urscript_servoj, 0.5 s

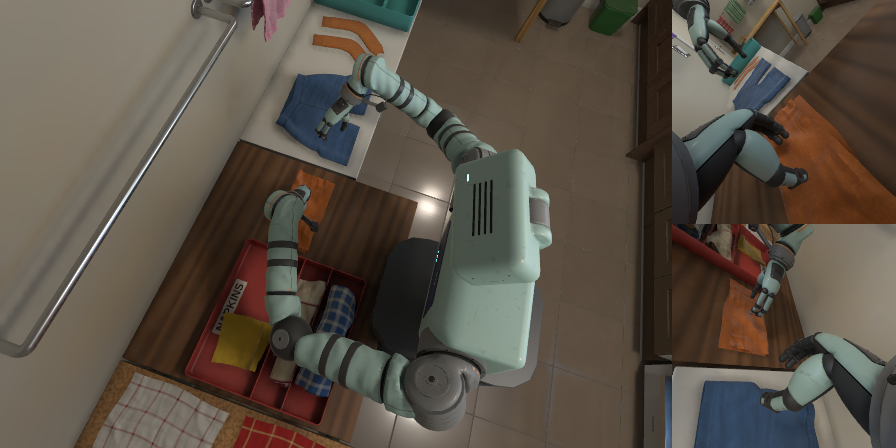R joints 22 54 16 111 118 -114 11, 451 -354 127, 0 0 -100, 64 76 0, 48, tips 13 9 104, 18 70 105, 3 70 105. L joints 74 15 -58 79 94 -74 2, 468 -139 45, 0 1 -100, -3 100 1, 48, tips 13 -9 104, 18 -70 105, 3 -70 105. Torso joints 202. Base. Camera 315 278 1024, 4 -38 -92, -95 -31 8
servoj([0.3860, 0.9347, 0.2801, 1.9436, 2.0558, -1.9959, 0.1944]) # right
rq_move(104) # right
set_thumb([0.013, 0.009, 0.104]) # right
set_index([0.018, 0.070, 0.105]) # right
set_middle([0.003, 0.070, 0.105]) # right
servoj([1.2964, 0.2587, -1.0142, 1.3802, 1.6322, -1.2878, 0.0300]) # left
rq_move(104) # left
set_thumb([0.013, -0.009, 0.104]) # left
set_index([0.018, -0.070, 0.105]) # left
set_middle([0.003, -0.070, 0.105]) # left
set_torso([0.202])
set_base([0.000, 0.000, 0.0000])

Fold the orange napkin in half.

servoj([0.3863, 0.9350, 0.2795, 1.9407, 2.0582, -1.9969, 0.1918]) # right
rq_move(103) # right
set_middle([0.004, 0.070, 0.105]) # right
servoj([1.2561, 0.2239, -1.0278, 1.3194, 1.6069, -1.2506, -0.0639]) # left
